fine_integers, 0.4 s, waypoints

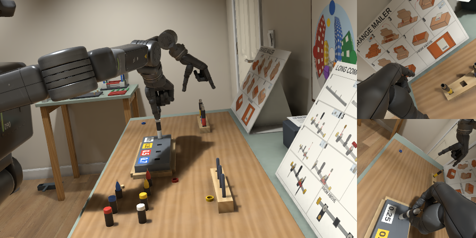R 495 97 121, 0 -1 -100, 21 98 -1, 3, tips 14 33 124, 16 58 126, 6 44 69, -10 40 61, -21 40 55. L 644 417 140, 0 0 -100, -100 0 0, 71, tips 16 12 123, 16 -104 124, 6 -44 74, -10 -40 66, -22 -39 60. Base. Camera 581 -996 371, -2 97 -24, 100 0 -10
49452,9725,12088,-3276,-31241,147,333,1390,3269,12396,1604,5800,12564,649,4403,6857,-952,3986,6057,-2080,3973,5478,64420,41674,13987,22169,-22258,-68,7098,1558,1213,12283,1550,-10413,12427,643,-4357,7422,-1014,-4011,6570,-2153,-3913,5960,0,0,0

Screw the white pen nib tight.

49406,9782,12062,-13457,-28411,99,0,1686,3947,12217,1706,4989,12363,651,4408,6470,-957,3994,5850,-2111,4073,5218,64405,41785,13933,22171,-22248,-65,7138,1546,1220,12279,1465,-10505,12367,644,-4359,7433,-1020,-4006,6559,-2111,-3926,5903,-3,10,0
